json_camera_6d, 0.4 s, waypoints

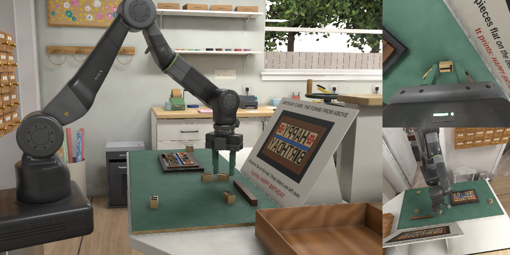R 104 139 1139, 0 99 16, 91 6 -42, 42. Camera 355, 0 -99 -16
{"arm": {"position": [0.104, 0.139, 1.139], "rotation": [0.424, -0.141, 0.895, 0.906, 0.065, -0.419], "gripper": 0.042}}

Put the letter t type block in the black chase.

{"arm": {"position": [0.103, 0.139, 1.139], "rotation": [0.424, -0.142, 0.895, 0.906, 0.064, -0.419], "gripper": 0.025}}
